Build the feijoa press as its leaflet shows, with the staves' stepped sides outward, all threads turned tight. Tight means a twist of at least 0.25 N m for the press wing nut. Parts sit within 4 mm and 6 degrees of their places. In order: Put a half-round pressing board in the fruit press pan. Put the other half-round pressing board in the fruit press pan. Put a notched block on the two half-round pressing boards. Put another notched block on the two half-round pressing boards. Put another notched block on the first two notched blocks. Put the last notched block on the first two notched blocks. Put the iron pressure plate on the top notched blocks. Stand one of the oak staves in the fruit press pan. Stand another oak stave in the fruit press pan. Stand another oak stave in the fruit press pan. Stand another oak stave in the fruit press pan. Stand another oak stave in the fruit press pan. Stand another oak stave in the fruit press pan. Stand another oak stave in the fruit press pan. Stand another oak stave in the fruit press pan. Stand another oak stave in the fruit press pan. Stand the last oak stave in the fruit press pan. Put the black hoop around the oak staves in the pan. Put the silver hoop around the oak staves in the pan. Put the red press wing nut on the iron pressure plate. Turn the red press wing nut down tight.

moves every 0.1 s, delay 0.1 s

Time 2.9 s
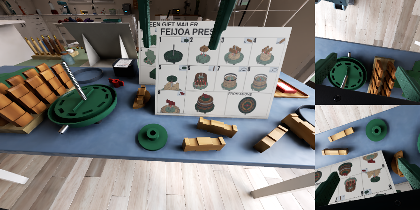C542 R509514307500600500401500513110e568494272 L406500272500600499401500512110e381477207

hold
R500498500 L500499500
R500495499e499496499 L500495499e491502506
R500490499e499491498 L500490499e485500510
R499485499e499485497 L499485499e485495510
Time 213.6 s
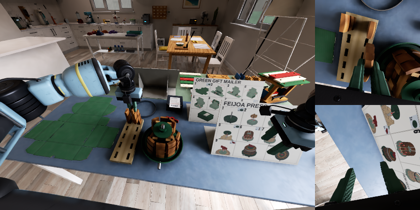C542 R601595299500600500534500594048e641541233 L469594350500600500599500489013e405543305

L542465512500495500500
L552476510500495501500
L556483506500494501500
L557486498501493500500
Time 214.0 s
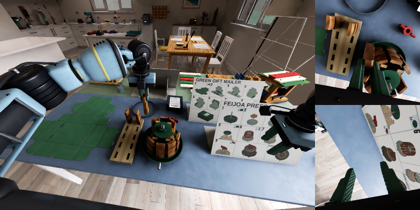C542 R601595298500600499534500594048e641541233 L492581353499600499600501499013e427537310

L557487490501493499500
L554486481500494499500
L551486474500494500500
L546487467500493500500
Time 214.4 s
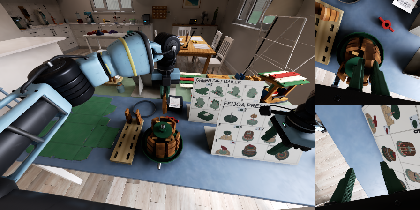C542 R601595298500600499534500594048e641541233 L512576346500600500600500507013e446533309

L542491462500494500500
L537505465500494500500
L531522472500495500500
L515540484
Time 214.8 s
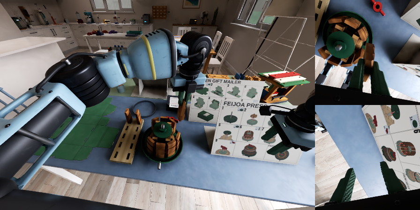C542 R601595299500600500534500594048e641541233 L530580331500600500599500516013e456534307

L499552494500499500500
L490557498
L489553499
L492540499
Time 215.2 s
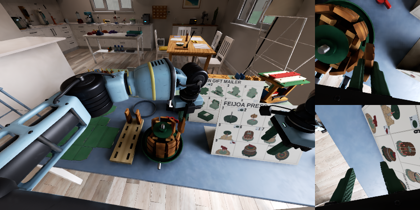C542 R601595298500600500534500594048e641541232 L526603330500600500599500517013e453546309

L495526499
L498512500
hold
hold
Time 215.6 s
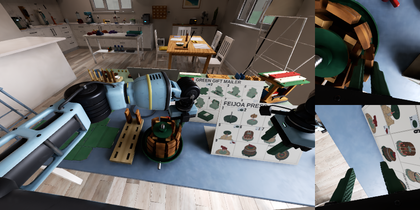C542 R601595298500600500534500594048e641541233 L525608330500600500599500517013e451549309

hold
L499500499
L498502499
L498503500
L499504500
L499505500
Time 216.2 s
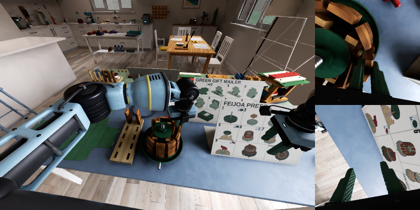C542 R601595298500600500534500594048e641541233 L525609330500600500599500517013e450550309

L500506500
L500506500
L500506500
L500505500
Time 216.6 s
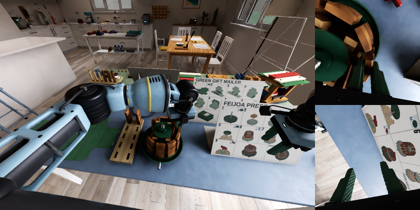C542 R601595298500600500534500594048e641541233 L525611330500600500599500517013e450551309

L500505500
L500505499
L500505499
L500503500
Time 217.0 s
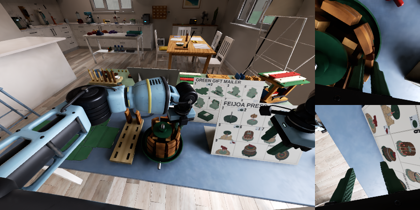C542 R601595298500600500534500594048e641541233 L525614329500600500599500517013e450552309

hold
hold
L500500500500500500510
L500500500500500500508
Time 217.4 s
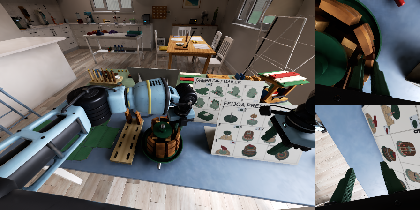C542 R601595298500600500534500594048e641541233 L525614329500600500599500517018e450553309

hold
hold
hold
hold
L500491500
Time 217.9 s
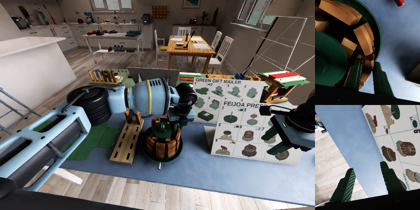C542 R601595298500600500534500594048e641541233 L525614329500600500599500517021e450553309

L499479501
L491464505500501500500
L480459511500503500511
L463474521500505500500
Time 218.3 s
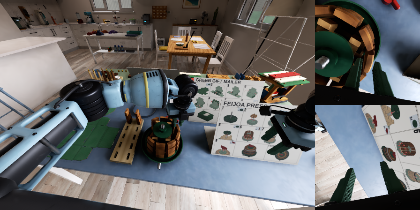C542 R601595299500600500534500594048e641541233 L521601332500600500599500515029e446546310

L450496529499507500500
L443510533499509500500
L443513534500509500500e459503499
L443514533500509500500
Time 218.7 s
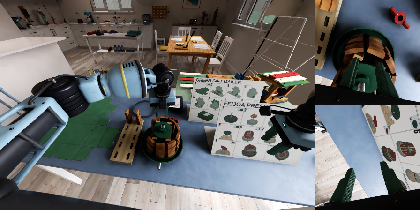C542 R601595298500600500534500594048e641541232 L498602345500600500600500503032e429546310

L444513533500508500500
L446514532500508500500
L449513530501508500500
L461510522501506500500
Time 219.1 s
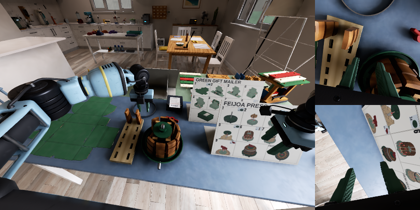C542 R601595298500600500534500594048e641541232 L472609360500600500599500489032e416549308

L475506514501504500500
L489502507
hold
L500500500
